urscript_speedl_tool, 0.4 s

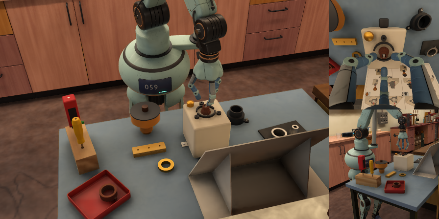R 121 683 950, 0 100 0, 96 0 -29, 38, tips 0 -27 147, 23 14 147, -23 13 147. Base. Camera 886, -2 61 79, 100 3 0

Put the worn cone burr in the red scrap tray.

speedl(in_tool([-0.002, -0.001, 0.075, 0.00, 0.00, 0.00]), a=5)
rq_move(187)
set_thumb([0.000, 0.000, 0.000])
set_index([0.000, 0.000, 0.000])
set_middle([0.000, 0.000, 0.000])
set_base([0.000, 0.000, 0.000])
